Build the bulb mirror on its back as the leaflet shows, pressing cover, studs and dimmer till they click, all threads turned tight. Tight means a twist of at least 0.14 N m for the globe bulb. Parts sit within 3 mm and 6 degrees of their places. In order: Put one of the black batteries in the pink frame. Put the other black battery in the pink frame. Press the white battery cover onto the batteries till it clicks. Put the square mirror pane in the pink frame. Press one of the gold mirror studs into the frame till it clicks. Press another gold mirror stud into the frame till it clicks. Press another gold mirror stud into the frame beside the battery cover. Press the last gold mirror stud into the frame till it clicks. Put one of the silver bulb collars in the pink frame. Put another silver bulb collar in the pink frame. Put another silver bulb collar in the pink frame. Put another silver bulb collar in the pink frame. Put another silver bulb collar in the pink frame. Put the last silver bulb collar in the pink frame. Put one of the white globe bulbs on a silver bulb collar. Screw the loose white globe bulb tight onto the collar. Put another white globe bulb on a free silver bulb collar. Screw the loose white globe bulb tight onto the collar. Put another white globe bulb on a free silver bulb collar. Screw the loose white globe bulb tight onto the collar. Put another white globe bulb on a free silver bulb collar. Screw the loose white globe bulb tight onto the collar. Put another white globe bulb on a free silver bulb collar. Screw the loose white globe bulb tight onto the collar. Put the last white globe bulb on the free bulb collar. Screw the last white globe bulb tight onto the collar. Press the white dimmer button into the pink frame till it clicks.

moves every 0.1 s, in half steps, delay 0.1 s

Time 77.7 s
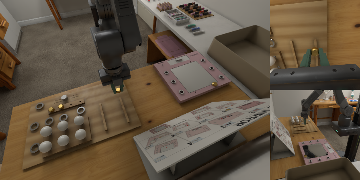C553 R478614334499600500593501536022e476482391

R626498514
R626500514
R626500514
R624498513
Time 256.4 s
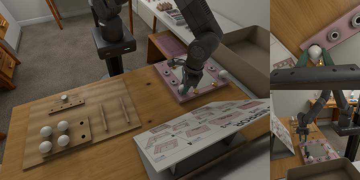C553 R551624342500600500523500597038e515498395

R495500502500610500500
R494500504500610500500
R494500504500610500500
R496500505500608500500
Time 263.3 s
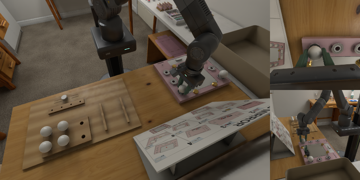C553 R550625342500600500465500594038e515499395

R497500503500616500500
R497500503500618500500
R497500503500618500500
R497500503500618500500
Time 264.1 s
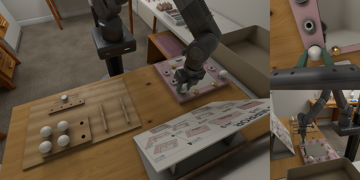C553 R550625342500600500599500513038e515498395

R497498503500618500500
R497498503500618500500
R497498503500618500500
R497498503500618500500
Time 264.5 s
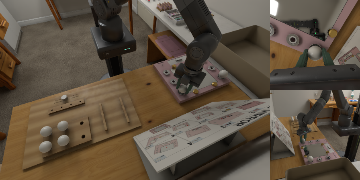C553 R550625342500600500572500430038e515498395

R499498504500618500500
R499498504500618500500
R499498504500618500500
R499498502500608500500
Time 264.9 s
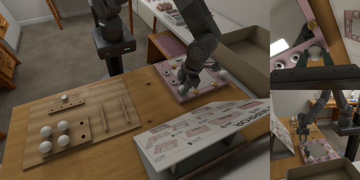C553 R550625342500600500490500401038e515499395

R497498501500566500500
R497498501500524500500
hold
hold
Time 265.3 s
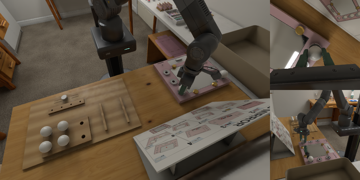C553 R550625342499600500451500413038e515499395

R499498502500500500510
R499498502500500500506
hold
hold
R497498501500492500500
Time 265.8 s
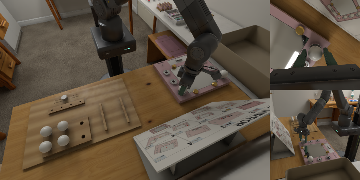C553 R550625342499600500451500413048e516499395

R497498501500450500500
R497498501501406498500
R497498501501386498500
R497498501500382500500
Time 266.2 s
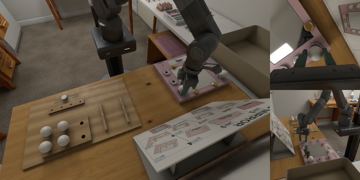C553 R550625342500600500497500400044e515499395

R497498501500382500500
R498498499500382500500
R498498499500382500500
R497500501500382500500
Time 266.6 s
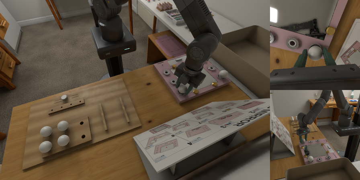C553 R550625342500600500576500436044e515499395

R497500501500382500500
R497498501500382500500
R499498502500382500500
R499498502500382500500
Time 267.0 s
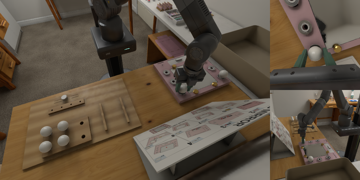C553 R550625342500600500598500520044e515499395

R497498501500382500500
R497498501500384500500
R497498501500384500500
R498498499500382500500
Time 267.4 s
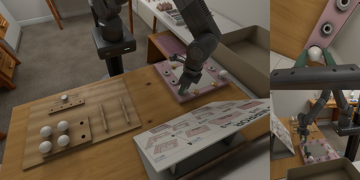C553 R550625342500600500546500589044e515499395

R498498499500382500500
R497498501500382500500
R499498502500382500500
R499498502500382500500
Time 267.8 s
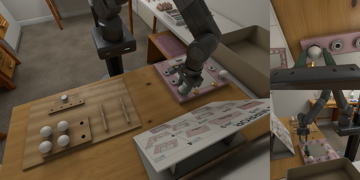C553 R550625342500600500458500591044e515499395

R497498501500382500500
R497498501500382500500
R497498501501382498500
R497498501501382498500
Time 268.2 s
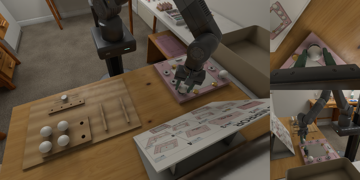C553 R550625342499600500403499524044e515499395

R498498499498384499500
R498498499498392499494
R497498501500432500500
R497498501500476500500
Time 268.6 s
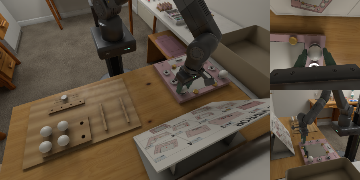C553 R550625342500600500416500445042e515499395

R497500501500496500494
hold
R497500501500500500494
R497500501500510500500
R497500501500550500500
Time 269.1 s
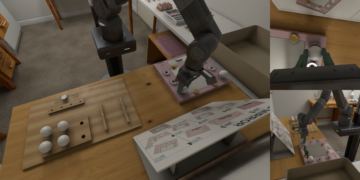C553 R550625342500600500419500441038e515499395

R497500501500594500500
R497500501500614500500
R497500501500618500500
R497500501500618500500
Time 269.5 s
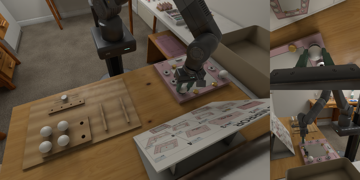C553 R550625342500600500400500497038e515499395

R497500501500618500500
R497500501500618500500
R497500501500618500500
R497500501500618500500
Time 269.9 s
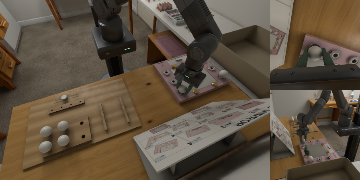C553 R550625342500600500436500577038e515499395

R497500501500618500500
R497500503500618500500
R497500503500618500500
R497500503500618500500
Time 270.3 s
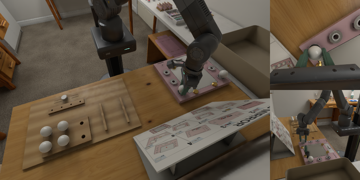C553 R550625342500600500520500598038e515499395

R497500503500618500500
R497498503500618500500
R497498503500618500500
R497498503500618500500
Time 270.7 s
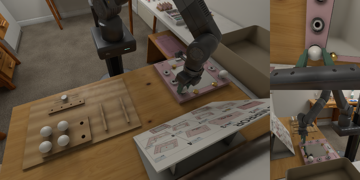C553 R550625342500600500589500545038e515499395

R497498503500616500500
R497498503500616500500
R497498503500618500500
R497498503500618500500
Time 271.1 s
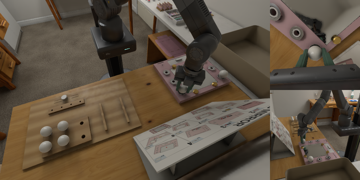C553 R550625342500600500591500459038e515499395

R499498504500618500500
R499498504500618500500
R499498504500618500500
R499498504500618500500
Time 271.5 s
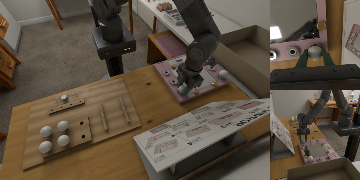C553 R550625342500600500524500403038e515499395

R499498502500610500500
R499498502500568500500
hold
R497498501500504500500
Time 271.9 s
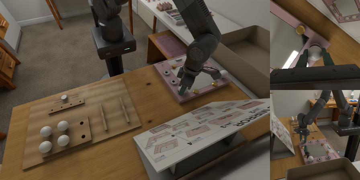C553 R550625342500600500452500412038e516499395

hold
hold
R499498502500498500510
R499498502500500500506
R499498502500500500500
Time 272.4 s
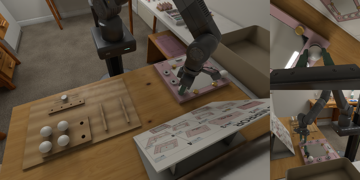C553 R550626342500600500451500413038e516499395

hold
hold
R497498501
R497498501500492500500
